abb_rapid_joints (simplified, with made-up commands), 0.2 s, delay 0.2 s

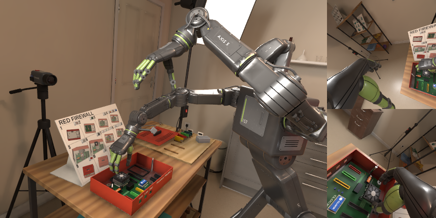R joints 85 17 -104 55 103 -37 -13, 653 -52 97, 1 1 -100, 70 71 1, 58, tips 15 10 124, 23 83 126, 6 83 126, -10 40 66, -22 39 58. L joints 111 23 -69 72 71 -99 45, 578 121 479, 0 0 -100, -100 0 0, 96, tips 15 12 123, 21 -106 124, 4 -106 125, -13 -107 122, -28 -104 102. Torso joints 442. Base. Camera 708 723 568, -25 -93 -25, -97 23 11
T_ROB_R: MoveAbsJ [85.0,17.1,-103.8,54.6,102.6,-37.5,-12.6], v10, fine, tool0;
T_ROB_R: g_MoveTo 57.8;
T_ROB_R: Set_thumb [14.9,10.3,124.5];
T_ROB_R: Set_index [23.3,83.2,125.6];
T_ROB_R: Set_middle [5.8,83.0,125.6];
T_ROB_R: Set_ring [-9.8,40.3,65.6];
T_ROB_R: Set_little [-21.8,39.2,58.2];
T_ROB_L: MoveAbsJ [111.0,23.3,-69.3,72.3,71.4,-98.6,44.9], v10, fine, tool0;
T_ROB_L: g_MoveTo 96.0;
T_ROB_L: Set_thumb [15.1,12.0,123.1];
T_ROB_L: Set_index [21.1,-105.6,124.2];
T_ROB_L: Set_middle [4.0,-106.2,125.3];
T_ROB_L: Set_ring [-12.5,-106.9,121.5];
T_ROB_L: Set_little [-28.1,-104.4,102.2];
Set_torso [441.8];
Set_base [0.0,0.0,0.0];

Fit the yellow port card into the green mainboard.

T_ROB_R: MoveAbsJ [86.6,18.8,-104.6,57.5,102.8,-37.7,-11.5], v60, fine, tool0;
T_ROB_R: g_MoveTo 36.9;
T_ROB_R: Set_thumb [14.9,22.3,124.5];
T_ROB_R: Set_index [23.3,72.2,125.6];
T_ROB_R: Set_middle [5.8,71.0,125.6];
T_ROB_R: Set_ring [-9.9,40.1,65.4];
T_ROB_R: Set_little [-21.7,39.2,58.7];
T_ROB_L: MoveAbsJ [111.1,23.3,-69.3,72.3,71.4,-98.6,44.9], v10, fine, tool0;
Set_base [0.0,0.1,0.0];
